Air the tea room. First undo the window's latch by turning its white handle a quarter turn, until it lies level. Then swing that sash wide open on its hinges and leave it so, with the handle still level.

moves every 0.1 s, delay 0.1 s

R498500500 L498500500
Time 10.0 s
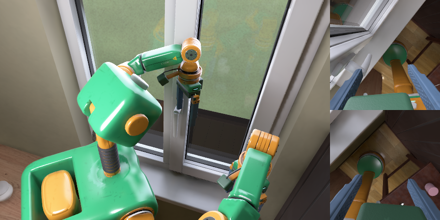C541 R551657338500600500540500408080e523610296 L519639404500600499540500408080e472601407

R498501503502501500500 L497498497499500499500
R498503507504504501500 L495496493498501499500
R497506514508507503500e508508496 L490491487496501497500e493499506
R497508522513511504500e511513492 L486485481492502495500e487499512
R496511530518515506500e512517489 L480477477487503492500e482500517
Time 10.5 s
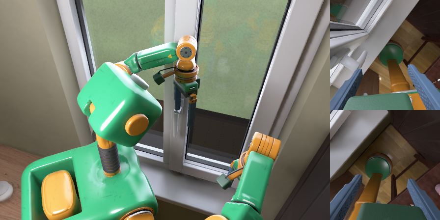C541 R550659343498600510533510406080e524611295 L516636400503600495539494408080e470600408

R494513536522519508500 L475470475482504489500e477503523
R492513539523521511500 L472467478479505487500e477508529
R491511540523522513500 L471467484478506487500e480512531
R490510539523522514500 L472468490478506487500e483515530
R490510538523521516500 L474468495478505487500e486518528
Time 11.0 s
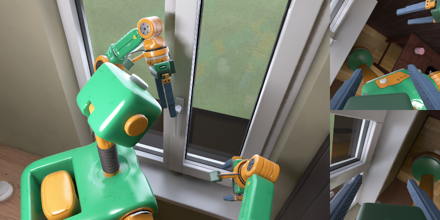C541 R547665363491586550492549413080e529620289 L503619389522589460525456414080e457603421

R489509537523521518500 L478472498480505489500e489518524
R488507535523520519500 L481477499483505491500e492515518
R486506533523519520500 L486483499488503493500e495512513
R484505531522518522500 L490488499492502495500e498509508
R482503530522516523500 L494494499495501497500
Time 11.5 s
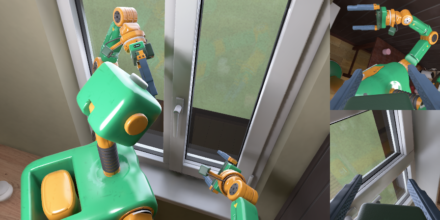C541 R541670383491554584444566451080e532628284 L493606389534568434509428431080e451611433

R480502529523514524500
R477502527523512525500
R475501525522510526500
R472499523523508526500
R468497522523505526488
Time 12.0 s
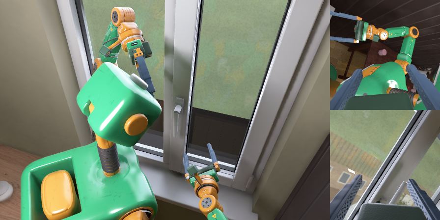C541 R529671398497512599410542492080e540645289 L492606389534565432507426433080e450613434

R464492524523501526500
R461486527523497525480
R468481528517496519500
R481479529509497510500e496511540
R492482524504499504500
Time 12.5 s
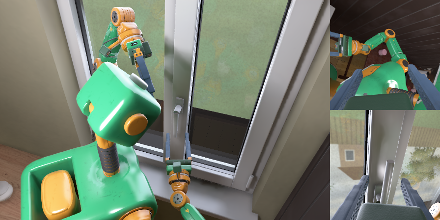C541 R512664413500475597400502500056e538676308 L492606389534565432507426433080e450613434

R497487516
R498493507
R499497501
L499499497
hold
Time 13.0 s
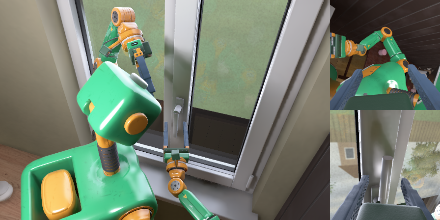C541 R512660420500473596400500500056e538674318 L492606389534565432507426433080e450613434

hold
hold
hold
R499500497 L499500497
hold
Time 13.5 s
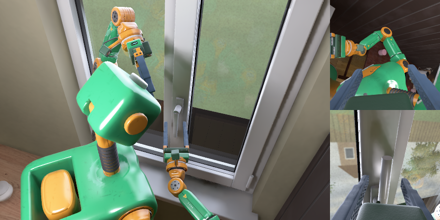C541 R511660420500473596400500500056e538674318 L492605389534565432507426433080e450613434

hold
hold
hold
R499500499500500500460
R498501500500500500460
R499501499500500500460
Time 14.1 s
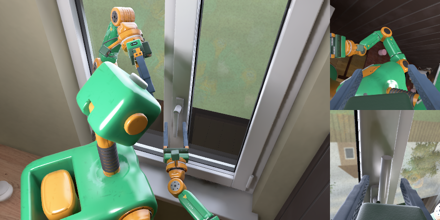C541 R511660420500473596400500500044e538674318 L492605389534565432507426433080e450613434

R500500498500500498478
R501500497497499492500
R506500496495499484500
R513499494493500476500
R520497491491501471500
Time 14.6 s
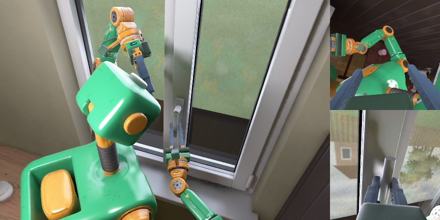C541 R512660420496477597400510498018e540670317 L491605389535565432507426433080e450613434

R527494489491502468500
R533491486492502467500
R535486485492502467500
R534482486493502468500
R531478487494502468500
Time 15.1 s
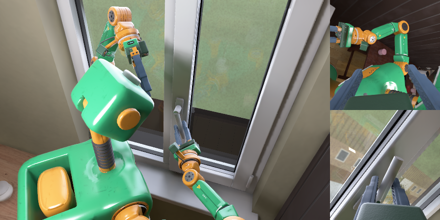C541 R517660418488502599419558489023e544646309 L490605390535564432507426433080e451612433

R527475488495503468500
R522472490496502469500
R517471491496501469500
R513469493495501468500
R509469494495500468500
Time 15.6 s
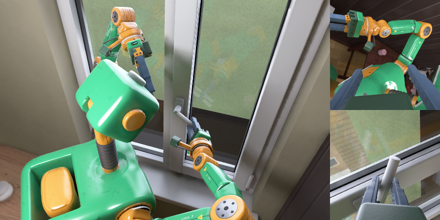C541 R526653415495526596462589474020e534618307 L492605389534565432507426433080e451612433

R506471495497500472500 L498500496
R503473497499500478500
R500478498501499486500 L497500497
hold
hold
